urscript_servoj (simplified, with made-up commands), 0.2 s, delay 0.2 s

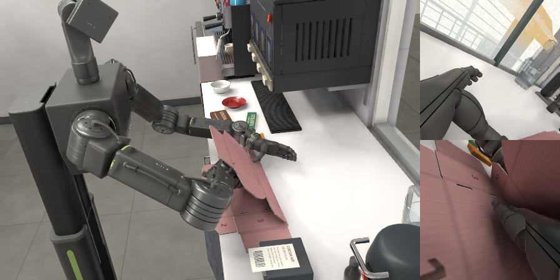R joints 66 31 -105 105 20 -42 64, 462 11 864, 9 8 -99, 73 67 12, 25, tips 46 87 63, 22 121 81, 2 130 84, -14 121 83, -31 101 74. L joints 26 26 -33 74 115 -34 -4, 585 73 941, -3 -97 -24, -100 4 -4, 81, tips 15 30 90, 18 -110 89, 3 -111 91, -11 -111 88, -26 -105 70. Torso joints 798. Base. Camera 315 -1042 1725, 4 86 -51, 99 -10 -8
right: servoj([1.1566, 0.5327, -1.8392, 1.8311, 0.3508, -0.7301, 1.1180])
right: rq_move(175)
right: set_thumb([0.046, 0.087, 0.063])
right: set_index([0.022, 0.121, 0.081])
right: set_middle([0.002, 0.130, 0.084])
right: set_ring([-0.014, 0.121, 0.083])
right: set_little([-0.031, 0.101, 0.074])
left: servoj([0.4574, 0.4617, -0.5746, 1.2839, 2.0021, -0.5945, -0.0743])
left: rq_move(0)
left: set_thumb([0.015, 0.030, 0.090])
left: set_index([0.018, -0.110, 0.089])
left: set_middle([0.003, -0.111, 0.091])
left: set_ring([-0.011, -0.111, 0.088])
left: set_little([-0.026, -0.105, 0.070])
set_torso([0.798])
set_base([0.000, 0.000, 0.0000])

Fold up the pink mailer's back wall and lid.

right: servoj([1.1815, 0.5114, -1.8619, 1.8053, 0.4209, -0.7249, 1.0879])
right: rq_move(223)
right: set_middle([0.006, 0.117, 0.097])
right: set_ring([-0.015, 0.121, 0.082])
right: set_little([-0.034, 0.103, 0.072])
left: servoj([0.5078, 0.3876, -0.4763, 1.1374, 2.0668, -0.6027, -0.1149])
left: set_thumb([0.011, 0.033, 0.087])
left: set_index([0.018, -0.111, 0.090])
left: set_middle([0.003, -0.110, 0.091])
left: set_little([-0.026, -0.106, 0.070])
set_base([0.000, 0.000, 0.0005])
